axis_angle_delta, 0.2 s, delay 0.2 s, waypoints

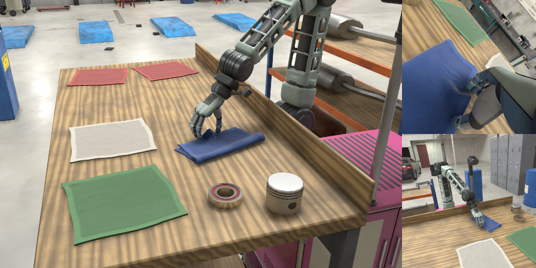R 635 103 903, 0 -1 -100, 96 28 0, 53, tips 12 6 105, 18 72 105, 3 72 105, -11 73 102, -23 75 92. Camera 944 1111 1410, -25 -87 -44, -96 28 -1

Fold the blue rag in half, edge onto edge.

position: 0.0 0.0 -0.7; rotation: 0.01 -0.10 0.99 0.5; gripper: 5.6; thumb: 0.0 -0.5 0.0; index: 0.0 0.4 0.0; middle: 0.0 0.4 0.0; ring: 0.0 0.4 0.0; little: 0.0 0.3 -0.1
